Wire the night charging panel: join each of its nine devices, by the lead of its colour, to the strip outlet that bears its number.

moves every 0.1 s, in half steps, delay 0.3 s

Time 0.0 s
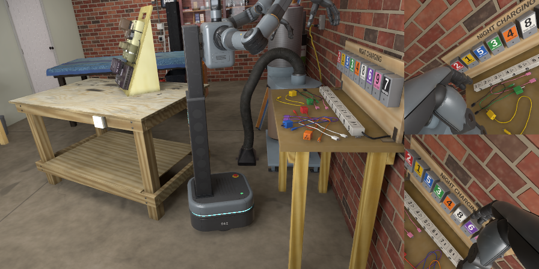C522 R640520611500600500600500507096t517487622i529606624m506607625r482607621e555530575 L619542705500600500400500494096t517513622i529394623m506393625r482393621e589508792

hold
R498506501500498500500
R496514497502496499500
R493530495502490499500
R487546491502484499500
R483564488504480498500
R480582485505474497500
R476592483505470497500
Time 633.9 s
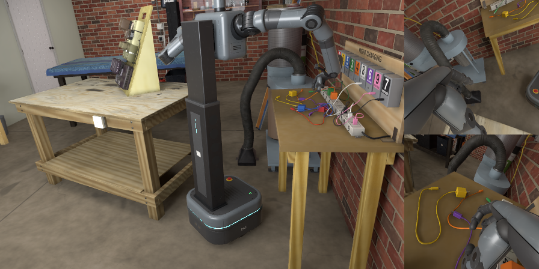C522 R663619675471596505521502598015t517525608i526568609m506544575r487540567e628513606 L486578810485598486404482479070t517513622i529396624m506456575r487460567e440559738

R489526545501532511500
R493530532501522506500
R497530521500514504500
R499522512501508502500
R501514506
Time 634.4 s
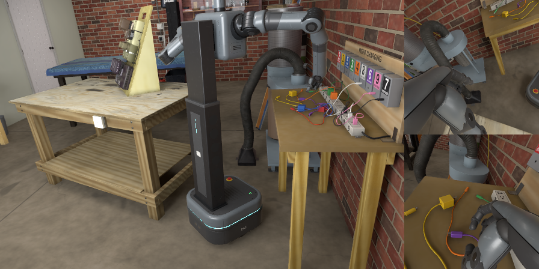C522 R658625690462591517557508582015t517525608i526568609m506544575r487540567e629518608 L486578810485598486404482479070t517513622i529396624m506456575r487460567e440559738

hold
hold
hold
hold
R500494500t500501500
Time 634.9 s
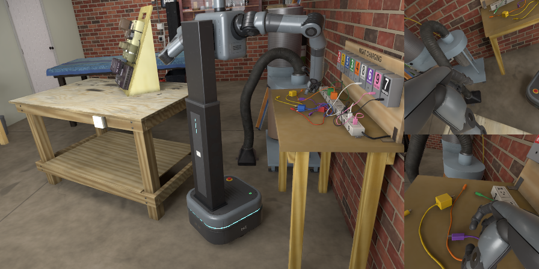C522 R658628692462590519559508580015t517525608i526568609m506544575r487540567e630522609 L486578810485598486404482479070t517513622i529396624m506456575r487460567e440559738

R500486500t501505498i500495498m500500499r500500499
R500474500t500502500i500498500m500500501r500500501
R500462500t501506498i500495498m500500499r500500499
R499456498498504501500t500499501i500501501m500500501r500500501
R500458496497508499500t500503499i500496499m500500499r500500499
R498464492498516496500t499498501i500502501m500500501r500500501
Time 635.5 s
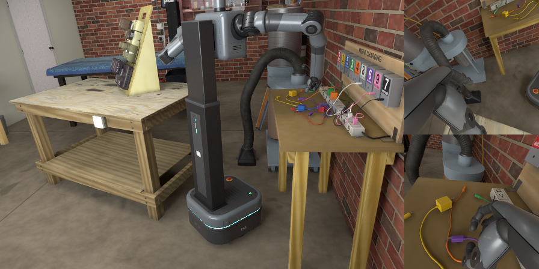C522 R658623692462591519559508580010t518528607i526565608m506544575r487540567e629517608 L486578810485598486404482479070t517513622i529396624m506456575r487460567e440559738

R497474488498524496500
R497482484496530495500
R495488480495534494500
R495490480495538494500r500500499
R495490480495538494500
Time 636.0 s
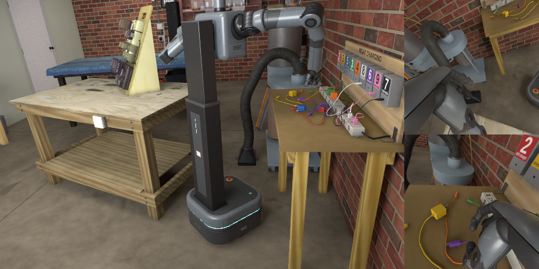C522 R657615689468592523573508568010t517528607i526566609m506544575r487540567e625511601 L486578810485598486404482479070t517513622i529396624m506456575r487460567e440559738

R496490482495536494500
R496492482495536494500
R496490482496538495500
R496490482496538495500
R496494482496538495500
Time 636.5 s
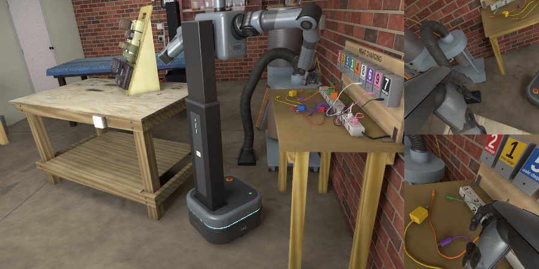C522 R657612684483595527592506538011t517527607i526566609m506544575r487540566e619512593 L486578810485598486404482479070t517513622i529396624m506456575r487460567e440559738

R498498481496538495500e504498505
R498506479498536496500e505504506
R501510479499536498500
R500516478503538501500
R502518477503538501500
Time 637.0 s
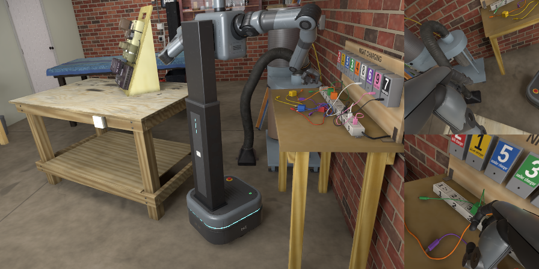C522 R656611679496596528600503503011t517527607i526566609m506544575r487540566e618512592 L486578810485598486404482479070t517513622i529396624m506456575r487460567e440559738

R504522476503538501500
R503522479503536501500
R502526481503530501500
R502530486502522499500
R501532493502512499500
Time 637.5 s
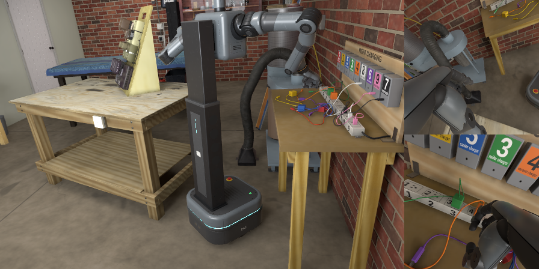C522 R657615673505595530596504471011t517527607i526566609m506544575r487540566e620516594 L486578810485598486404482479070t517513622i529396624m506456575r487460567e440559738

R499530498500504500500
R499524498500502500500
R500516500
hold
R500502500
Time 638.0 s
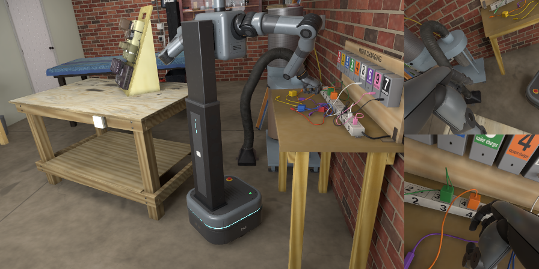C522 R658623670509595530591505458011t517527607i526566609m506544575r487540566e621522596 L486578810485598486404482479070t517513622i529396624m506456575r487460567e440559738

hold
hold
R503506501500502500500
R505514502500504500500e509508514
R512524501500506500500
R518532500500510500500
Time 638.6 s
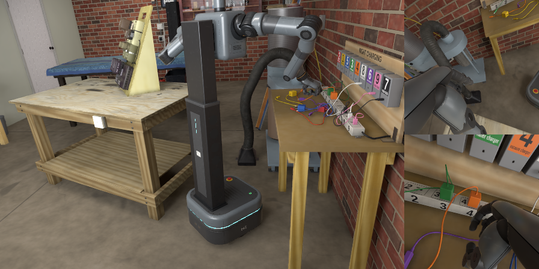C522 R658625670509595530590505457011t517527607i526566609m506544575r487540566e621523596 L486578810485598486404482479070t517513622i529396624m506456575r487460567e440559738

R518538500500512500500
R518538500500512500500
R515534499500508500500
R508528498500506500500e496530506
R504522498e491530500
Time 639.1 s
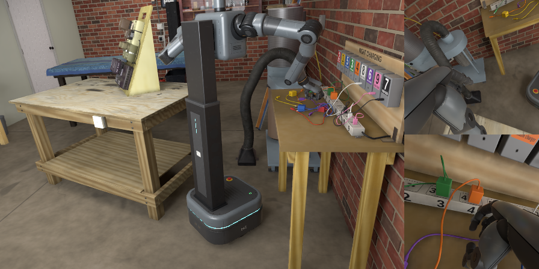C522 R662634671512595530586505449011t517527607i526566609m506544575r487540566e624530602 L486578810485598486404482479070t517513622i529396624m506456575r487460567e440559738

R500520500e490528498
R500514500e493520499
R500508500e495512498
Re497506499
hold
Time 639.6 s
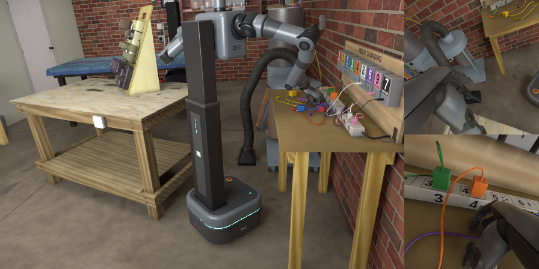C522 R663640671512595529585505447011t517527607i526566609m506544575r487540566e623536602 L486578810485598486404482479070t517513622i529396624m506456575r487460567e440559738

hold
hold
R500502500t500505500i499496500
R500506500
R500506500i499495500
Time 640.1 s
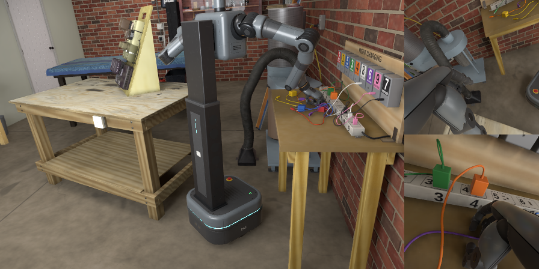C522 R663640671513595529585505447011t517527607i526566609m506544575r487540566e622538602 L486578810485598486404482479070t517513622i529396624m506456575r487460567e440559738

R501506497i499495500
R501508497i500495500
Ri500495500
R503508496t500502501i500495500
Ri500496500
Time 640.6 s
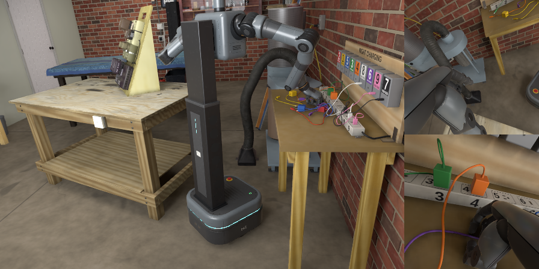C522 R663641671513595529585505447003t517532607i525560609m506544575r487540566e622538602 L486578810485598486404483479070t517513622i529396624m506456575r487460567e440559738

Rt500503501i500496500
Rt500503501i500496500
Rt500503501i500496500
Rt499503501i499496500
Rt499503501i499496499
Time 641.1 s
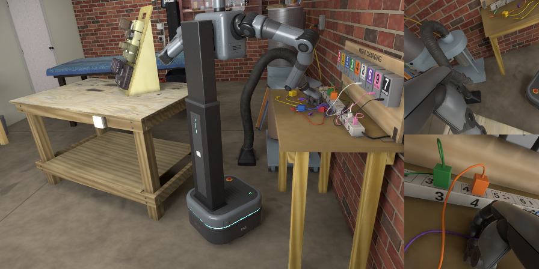C522 R663641671513595529585505447000t518535607i524552609m506544575r487540566e622538602 L486578810485598486404483479070t517513622i529396624m506456575r487460567e440559738

Rt499503501
R503506496498500501500t499500500i500499499
R503500496t500506498i499494496m500500498r500500499
R503492496t501511495i499489492m500500497r500500497
R502482495t502515493i499486490
R502474490t501512494i499488491m500500497r500500497
R503472483497500499500t500507497i499492494m500500497r500500497
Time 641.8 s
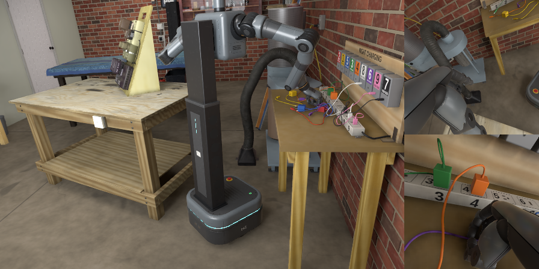C522 R663641671512595529585505447000t518536607i524550609m506544575r487540566e622538602 L486578810485598486404482479070t517513622i529396624m506456575r487460567e440559738

R503470479496500500500t500506497i499492495m500500497
R506468475m500500497r500500497
R507468472496500502500m500500497r500500497
R506470471496500502500m500500497
R503470470496500502500m500500497r500501498
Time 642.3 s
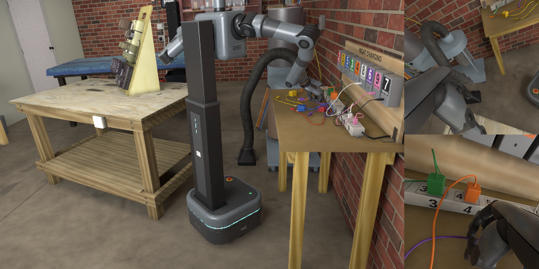C522 R664634667513595527585504447000t518536607i524550609m506544570r487540562e621533598 L486578810485598486404482479070t517513622i529396624m506456575r487460567e440559738

R502470468496500502500t500507497m500500497r500501498
R499470465496498500500
R496470460496498500500m500501498r500501499
R494472456496498502500
R494472456496498502500r500502499
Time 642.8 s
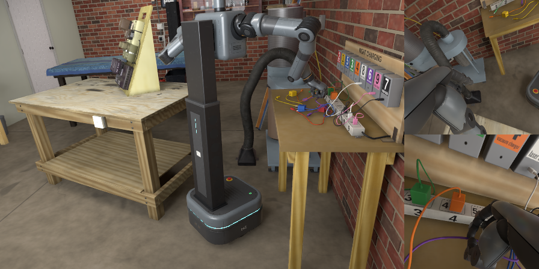C522 R665626659511596524585503447000t518536607i524550609m506544565r487541558e618524593 L486578810485598486404482479070t517513622i529396624m506456575r487460567e440559738

R494472456496498502500
R494470461496496502500
R491466469
R487462477497496499500
R485456487496494500500
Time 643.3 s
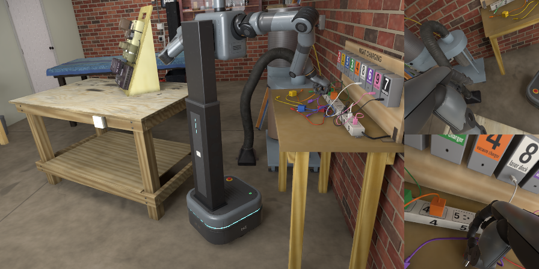C522 R664618647510597521586502449000t518536607i524550609m506545563r486543556e612513586 L486578810485598486404482479070t517513622i529396624m506456575r487460567e440559738

R482454495496494502500
R481452498498494501500
R481452498498494501500
R484452499498494501500
R486458498498494501500
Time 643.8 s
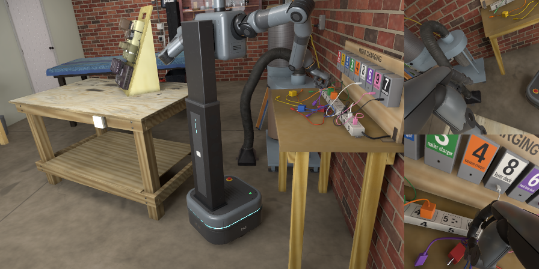C522 R660607642509598518588501452000t518536607i524550609m506545563r486543556e605502583 L486578810485598486404482479070t517513622i529396624m506456575r487460567e440559738

R488470497
R493482499
R498492501
R500498500
hold
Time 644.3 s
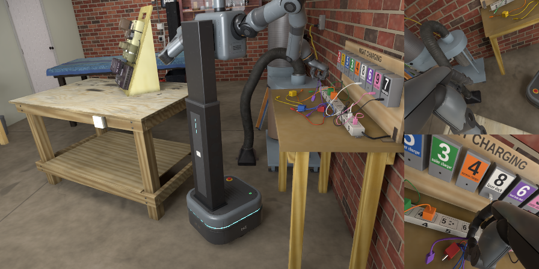C522 R656595641508598517590500457000t518536607i524550609m506545563r486543556e597491581 L486578810485598486404482479070t517513622i529396624m506456575r487460567e440559738

hold
hold
hold
hold
hold
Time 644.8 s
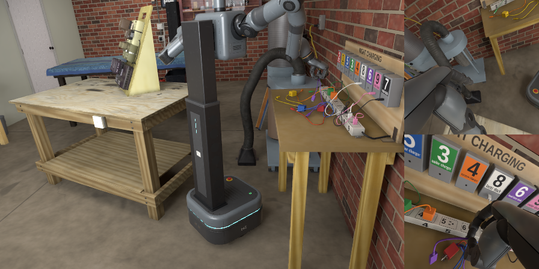C522 R656595641508598517590500457000t518536607i524550609m506545563r486543556e597491581 L486578810485598486404482479070t517513622i529396624m506456575r487460567e440559738

hold
hold
hold
hold
hold
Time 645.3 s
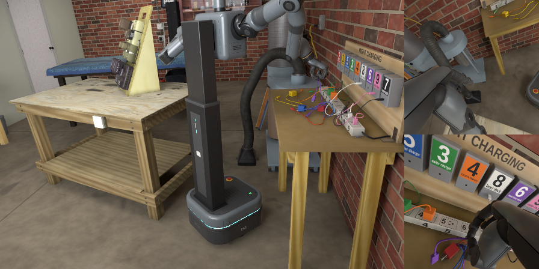C522 R656595641508598517590500457000t518536607i524550609m506545563r486543556e597491581 L486578810485598486404482479070t517513622i529396624m506456575r487460567e440559738

hold
R500494500e499496498 L500494500e500494500
R500480500e499484498 L500480500e500480500
R500462500e497466499 L500464500e500464500
R500452500e496454500 L500452500e499456503
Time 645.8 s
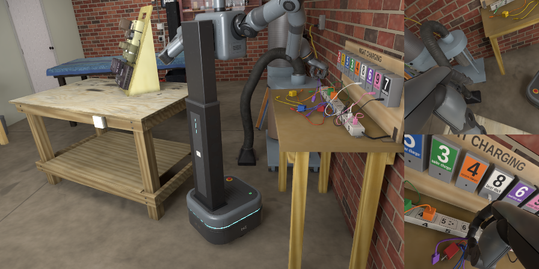C522 R655594641508598517590500457000t518536607i524550609m506545563r486543556e597491581 L486577810485598486404482479070t517513622i529396624m506456575r487460567e440559738

R500450500e496454500 L500450500e499456503
R500454500e497456499 L500454500e501458502
R500454500e497456499 L500454500e500458500
R500458500e500458500 L500458500e500458500
R498458501t500508497i499492494e500458500 L500460500e500458500
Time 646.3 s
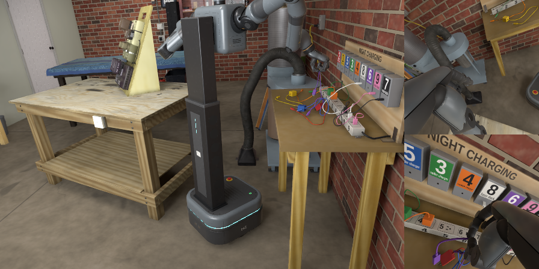C522 R656582641508598517590500457000t518536607i524550609m506545563r486543556e596480580 L486565810485598486404482479070t517513622i529396624m506456575r487460567e440548739

R500464500t500509496i499490493e504462500 L500466500e501460497
R500476500t501511495i499489492e509472500 L498476501e502466495
Rt501512494i499488491e507488501
Rt501514493i499486489
Rt502515492i499485488
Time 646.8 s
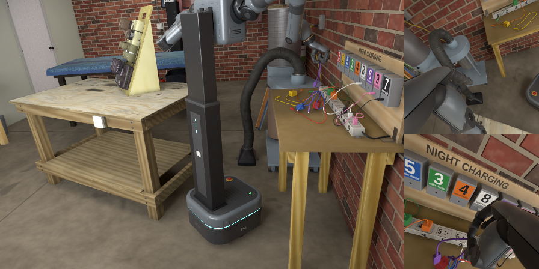C522 R656572641508598517590500457000t518536607i524550609m506545563r486543556e596471580 L486556810485598486404482479070t517513622i529396624m506456575r487460567e440539739

hold
hold
hold
hold
hold
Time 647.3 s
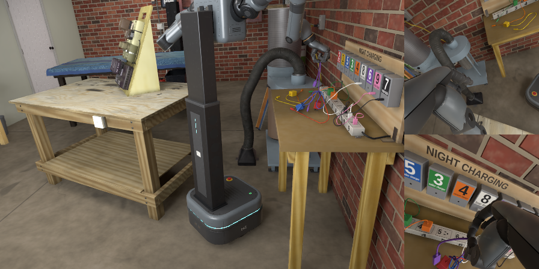C522 R656572641508598517590500457000t518537607i524550609m506545563r486543556e597469581 L486555810485598486404482479070t517513622i529396624m506456575r487460567e440537738

hold
hold
R499502498
R500508496
R500516491
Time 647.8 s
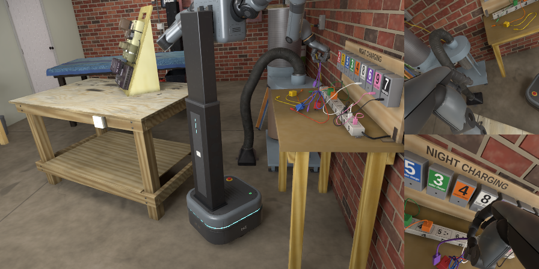C522 R656572641508598517590500457000t518537607i524550609m506545563r486543556e597469581 L486555810485598486404482479070t517513622i529396624m506456575r487460567e440537738

R499522489500498500500
R499528485
R500532482
R499530485
R498526487t501511495i499488492
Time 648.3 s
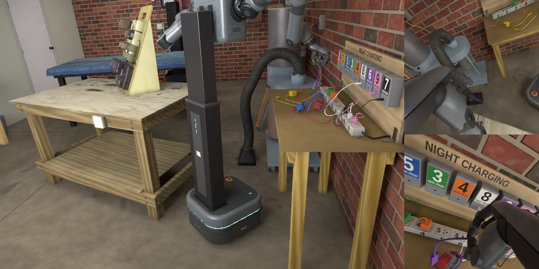C522 R656577639508598517591500457000t518537607i524550609m506545563r486543556e598471581 L486555810485598486404482479070t517513622i529396624m506456575r487460567e440537738

R500518491t500507497i499492494
R501512493
hold
hold
hold
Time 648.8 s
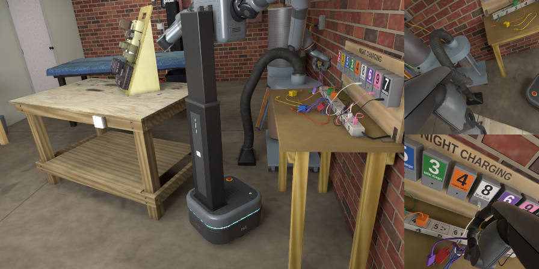C522 R656583636508598517591500457000t518536607i524550610m506545563r486543556e600473581 L486555810485598486404482479070t517513622i529396624m506456575r487460567e440537738

B498500500
B489500500
L499500498 B473500500
B459500506
B450499514
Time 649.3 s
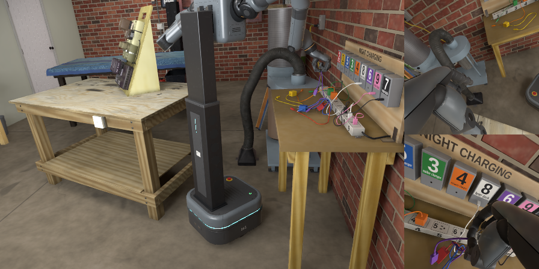C522 R655583635508598517590500457000t518536607i524550610m506545563r486543556e600473581 L486555810485598486404482480070t517513622i529396624m506456575r487460567e440537738

B448498514
B453498512
B464498509
B480498507
hold
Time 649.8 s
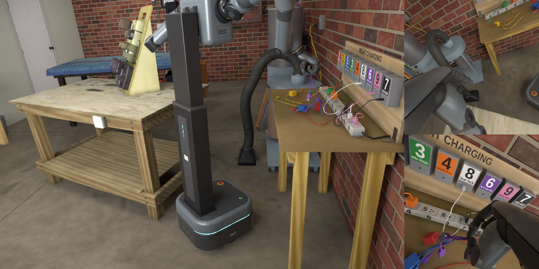C522 R631583619509598517590500456000t518536607i524550610m506545563r486543556e576473566 L463555796485598487403483481070t517513622i529396624m506456575r487460567e419537725

hold
hold
hold
hold
hold
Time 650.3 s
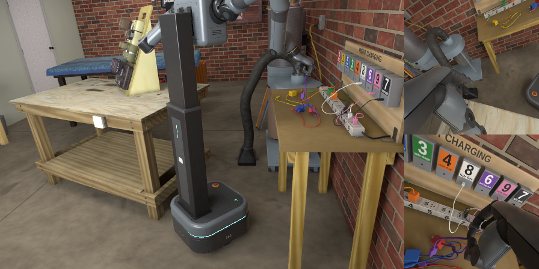C522 R630584620507598517591500458000t518536607i524550610m506545563r486543556e573473565 L460555794485598486404482479070t517513622i529396624m506456575r487460567e413537722

hold
hold
hold
hold
B500500500
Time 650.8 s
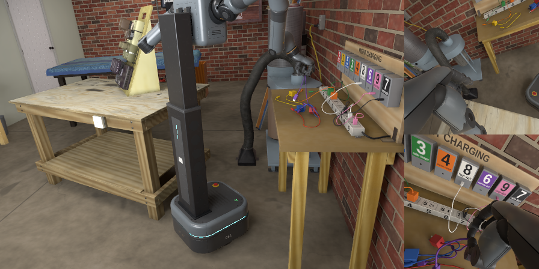C522 R628583619508598517590500457000t518536607i524550610m506545563r486543556e573473564 L459555793485598486404483479070t517513622i529396624m506456575r487460567e413537722

hold
hold
hold
hold
hold
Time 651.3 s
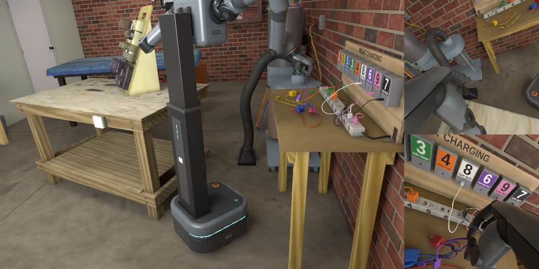C522 R628583619508598517590500457000t518536607i524550610m506545563r486543556e573473564 L459555793485598486404482480070t517513622i529396624m506456575r487460567e414537722

hold
hold
hold
hold
hold
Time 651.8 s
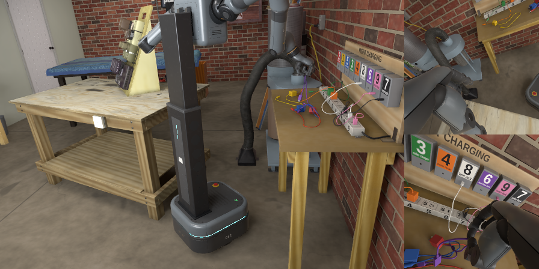C522 R629583619508598517590500457000t518536607i524550610m506545563r486543556e573473564 L459555794485598486404482480070t517513622i529396624m506456575r487460567e414537722

hold
hold
hold
R497502499
R496506497
R494512492500498500500
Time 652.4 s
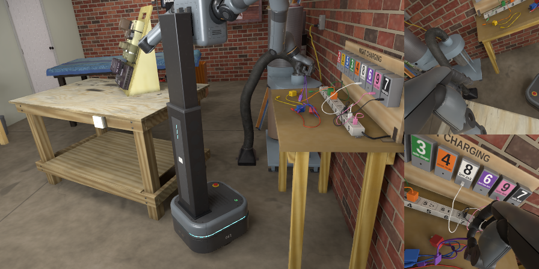C522 R629583619508598517590500457000t518536607i524550610m506545563r486543556e573473564 L459555794485598486404482480070t517513622i529396624m506456575r487460567e414537722

R490518489502496499500
R487524486502496499500
R485528483503496501500
R482530482503496501500
R482532482500496500500
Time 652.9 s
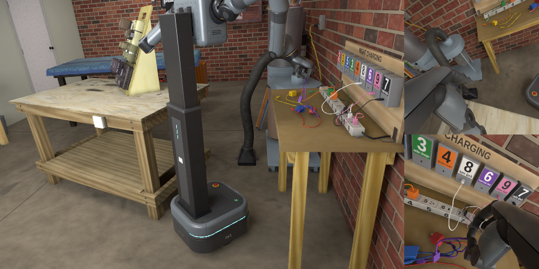C522 R626587617508598518591500459000t518536607i524550610m506545563r486543556e573474564 L459555794485598486404482480070t517513622i529396624m506456575r487460567e414537722

R483532484500494500500
R484532481502494499500
R484530481501496497500
R482528482500498496500
R482528482497498495500
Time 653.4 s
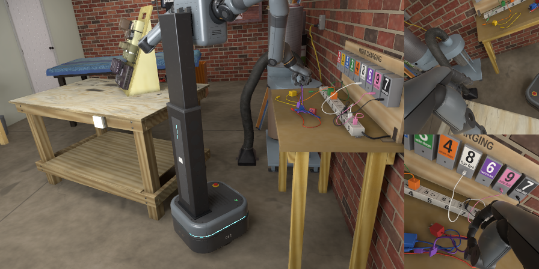C522 R622596612507598519593500464000t518536607i524550610m506545563r486543556e574477564 L459555794485598486404482480070t517513622i529396624m506456575r487460567e414537722

R482528482497498493500
R485526483496498491500
R484526481495498489500
R484526481495498489500
R484528481495500489500
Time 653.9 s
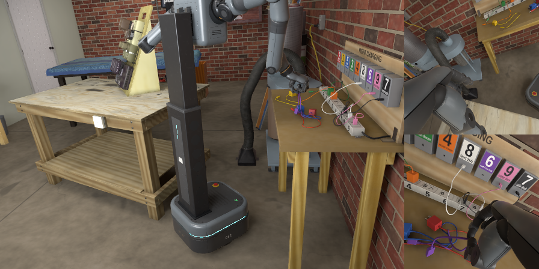C522 R618603607513598517594494466000t518536607i524550610m506545563r486543556e576483564 L459555794485598486404482480070t517513622i529396624m506456575r487460567e414537722

R485528483494500487500e496540491
R485526483494498487500e488544488
R481526480495498489500e485538487
R484526481497498488500e483540488 Le500502500
R484526481497500488500e482544491
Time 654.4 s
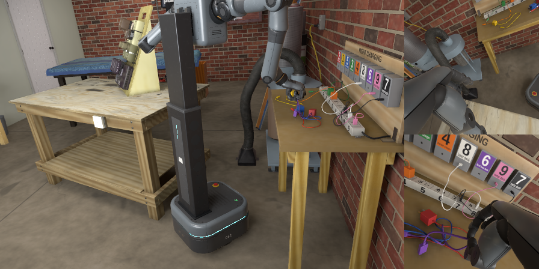C522 R615610602522597513593483467000t518536607i524550610m506545563r486543556e577490563 L459555794485598486404482480070t517513622i529396624m506456575r487460567e414537722

R484526481494500487500e480544490
R485528483494498487500e477542489
R485528483495498489500e478538491
R484526481495500489500e477540493
R482526482495500489500e475540494
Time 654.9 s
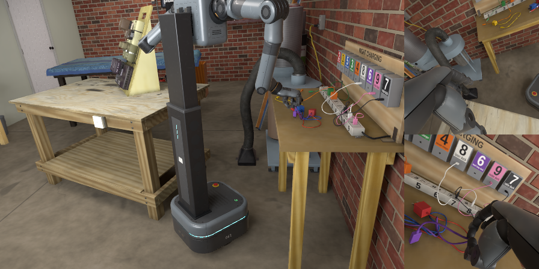C522 R611617597533594509591471469000t518536607i524550610m506545563r486543556e572501560 L459555794485598486404482480070t517513622i529396624m506456575r487460567e414537722

R485526483495498489500e471540494
R485526483495498489500e469538495
R487522486496500491500e474534497
R490518489497500493500e477528498
R494512492497498495500
